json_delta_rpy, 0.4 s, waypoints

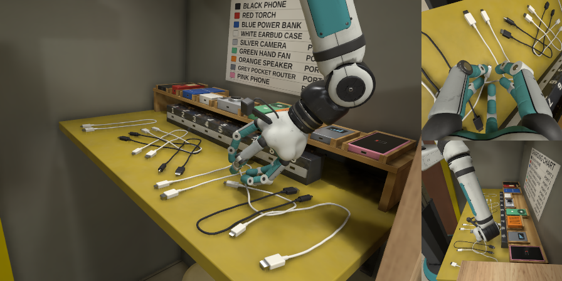R 440 -213 49, -26 59 -76, 97 17 -20, 33, tips 0 -25 147, 23 -8 146, 15 20 147, -14 19 147, -23 -7 147. Base. Camera 28 -582 300, 62 71 -34, 77 -64 5

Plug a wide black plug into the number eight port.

{"arm": {"position": {"x": -1.2, "y": 3.1, "z": -0.9}, "rotation": {"roll": 0.0, "pitch": 0.1, "yaw": 0.0}, "grip": 0.25, "thumb": {"thumb_x": 0.0, "thumb_y": -4.0, "thumb_z": 0.0}, "index": {"index_x": 4.0, "index_y": -1.0, "index_z": 0.0}, "middle": {"middle_x": 2.0, "middle_y": 3.0, "middle_z": 0.0}, "ring": {"ring_x": -3.0, "ring_y": 4.0, "ring_z": 0.0}, "little": {"little_x": -4.0, "little_y": -2.0, "little_z": 0.0}}}
